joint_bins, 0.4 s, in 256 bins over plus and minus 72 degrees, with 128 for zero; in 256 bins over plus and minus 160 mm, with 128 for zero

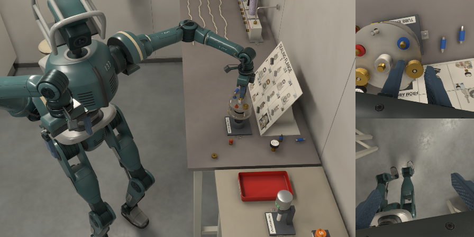R joints -16 139 41 92 -42 101 -148, 388 -278 543, 0 0 -100, 0 -100 0, 110. L joints 55 83 -63 75 -92 82 -167, 391 600 179, 0 0 -100, -37 93 0, 33. Torso joints 437. Base. Camera 1142 -597 1337, -51 51 -69, 73 69 -3

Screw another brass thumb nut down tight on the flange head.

128 128 128 128 128 128 128 255 126 128 130 129 127 128 199 76 128 128 128 128
